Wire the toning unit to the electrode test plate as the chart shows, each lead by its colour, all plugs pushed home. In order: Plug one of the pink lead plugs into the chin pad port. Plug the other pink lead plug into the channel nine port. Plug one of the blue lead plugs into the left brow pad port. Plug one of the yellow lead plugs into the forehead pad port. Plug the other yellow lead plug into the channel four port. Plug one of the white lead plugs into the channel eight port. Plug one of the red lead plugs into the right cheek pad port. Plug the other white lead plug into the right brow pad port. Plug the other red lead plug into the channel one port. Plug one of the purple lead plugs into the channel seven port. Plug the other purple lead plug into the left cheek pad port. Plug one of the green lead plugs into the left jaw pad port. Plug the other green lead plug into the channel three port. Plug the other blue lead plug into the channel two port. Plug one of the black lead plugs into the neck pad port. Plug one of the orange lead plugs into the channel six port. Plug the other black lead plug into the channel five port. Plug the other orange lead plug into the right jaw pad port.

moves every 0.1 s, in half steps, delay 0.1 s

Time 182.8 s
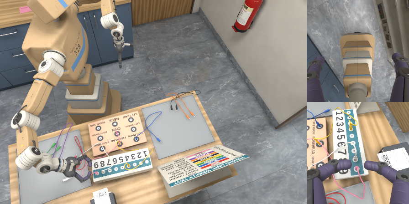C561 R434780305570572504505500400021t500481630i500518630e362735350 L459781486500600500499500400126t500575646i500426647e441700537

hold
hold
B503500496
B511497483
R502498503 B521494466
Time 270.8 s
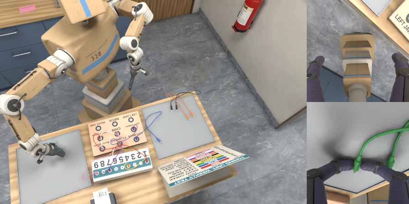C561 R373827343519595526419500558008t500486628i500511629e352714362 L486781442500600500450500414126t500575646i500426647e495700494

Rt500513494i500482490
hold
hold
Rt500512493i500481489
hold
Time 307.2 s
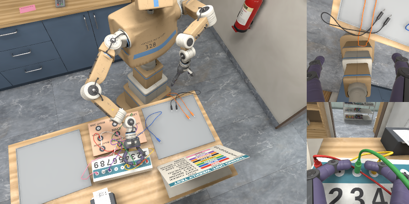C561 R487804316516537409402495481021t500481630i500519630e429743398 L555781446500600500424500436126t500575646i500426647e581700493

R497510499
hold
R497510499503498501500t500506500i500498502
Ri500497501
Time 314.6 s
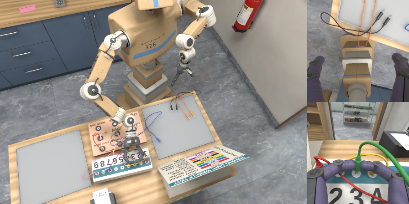C561 R486802317516532406402494482005t500489630i500511630e429743398 L555781446500600500424500436126t500575646i500426647e581700492

R500500507491500497500
R501502504
R499502503t500511493i500482489
R501504504t500507495i500487493
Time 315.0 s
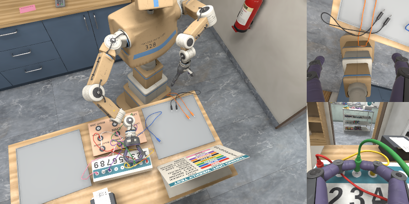C561 R486802318516523404402495482005t500489630i500511630e432745397 L556781446500600500424500436126t500575646i500426647e581700493

R501506504t500507496i500488494
hold
Ri500487493
Rt500509494i500485491
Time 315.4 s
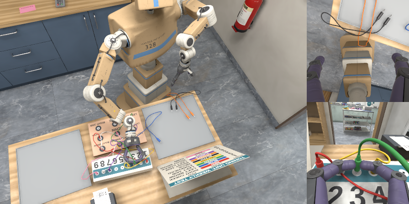C561 R486803318516523404402495482006t500488630i500511630e433746397 L556781446500600500424500436126t500575646i500426647e581699493

Rt500511493i500483490
R499502503t500513491i500480487
R499510506t500514491i500478486
R498518508t500514490i500477485
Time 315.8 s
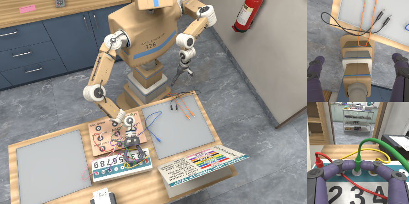C561 R486803318516523404402496482006t500489630i500510630e433746397 L555781446500600500424500436126t500575646i500426647e581700493

R498524508
R499528506
R498524504
hold
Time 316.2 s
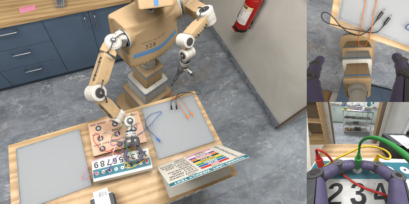C561 R486805318516522404402496483006t500489630i500511631e434748397 L555781446500600500424500436126t500575646i500426647e581700492

R499502506
R499492506
R501492504
R501492504
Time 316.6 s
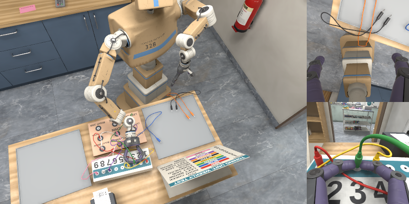C561 R486806318516523404402496482005t500488630i500510631e434747397 L555781446500600500424500436126t500575646i500426647e581700492

Rt500512492i500482488
Rt500508495i500487493
Rt500507496i500488494
hold
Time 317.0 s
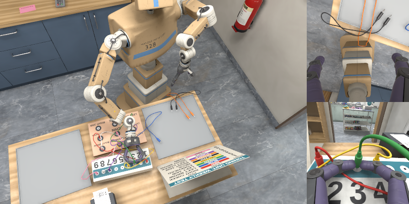C561 R486806318516523404402495482006t500488630i500510631e434747397 L556781446500600500424500436126t500575646i500426647e581699493

R499496503
hold
R499494503
hold
hold
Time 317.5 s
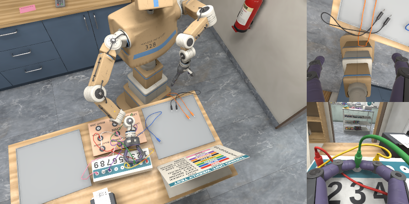C561 R486806318516523404402495482006t500488631i500510631e434747397 L555781446500600500424500436126t500575646i500426647e581699493

hold
R499504506
R500508507
R499506506
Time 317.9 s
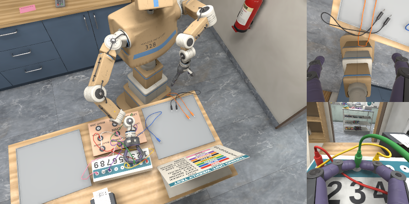C561 R486806318516523404402496482006t500488631i500510631e434747397 L555781446500600500424500436126t500575646i500426647e581699493

R501504504t500509494i500486491
Rt500511493i500484490
Rt500512492i500482488
Rt500513492i500480487
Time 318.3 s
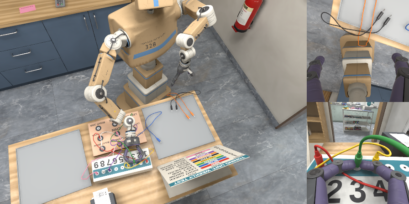C561 R486806319516523404402496482006t500488630i500510631e434748397 L555781446500600500424500436126t500575646i500426647e581700493

R501502504t500509494i500485491
R500500507t500501497i500497496
Rt500494500i500506499
Rt500493501i500508500
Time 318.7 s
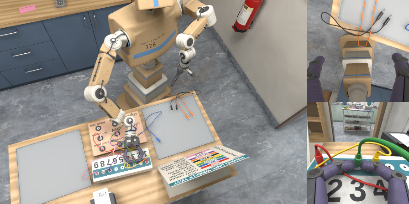C561 R486807319516523404402496482007t500487630i500511630e434748397 L555781446500600500424500436126t500575646i500426647e581700492

Rt500494501i500508501
Rt500496500i500504501
Ri500501500
hold
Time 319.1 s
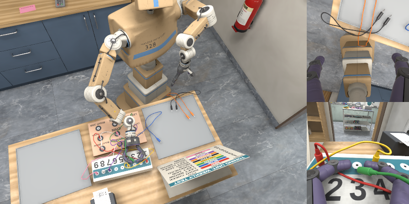C561 R486807319516523404402495482021t500481630i500518630e434748397 L555781446500600500424500436126t500575646i500426647e581700493

hold
R498494508503500501500t500501500
R498494511506500501500t500494500i500506500
R498494511511500502500t500482503i500518505
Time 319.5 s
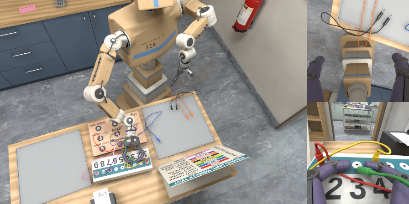C561 R486807320516525404402495482022t500480630i500518630e433747397 L555781446500600500424500436126t500575646i500426647e581699493

R500494510517500503500t500478505
R500492507524500503500t500481504
R502490506528500505500t500488502i500504501
R500490507525500505500t500495501
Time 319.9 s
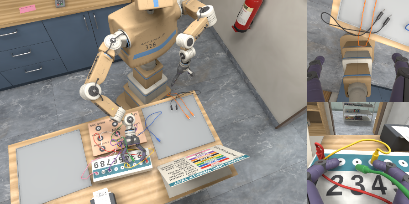C561 R486807321516538409402496481062t500457635i500535635e428743398 L555781446500600500424500436126t500575646i500426647e581700493

R501490504522500504500t500500501
R498492501522500504500t500503500
R499494503522500504500t500507499
R499492503522500504500t500507499
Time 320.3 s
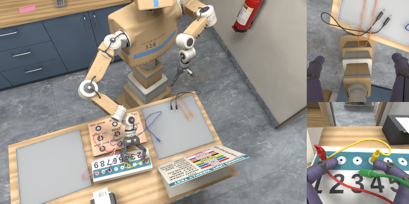C561 R485806321514553416402496481062t500457636i500535635e426740398 L555781446500600500424500436126t500575646i500426647e581700493

R499492503522500504500t500506500
R499492503522500504500t500503500
R499492503522500504500
R499490503522500504500
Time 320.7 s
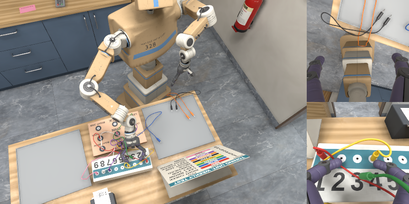C561 R485805321513566426402497480055t500464635i500535635e428737397 L555781446500600500424500436126t500575646i500426647e581699493

R499490503522500504500
R501488502522502504500
R501488502521502505500
R501488502521500505500
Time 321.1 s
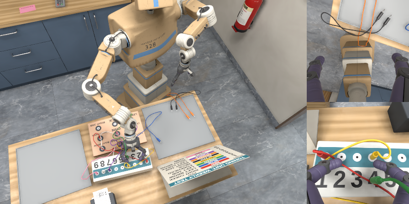C561 R485804322511577438402498480055t500464635i500535635e433734396 L555781446500600500424500436126t500575646i500426647e581699493

R501486502521500505500
R499486503521500505500
R500484500521500505500
R501480497525500505500
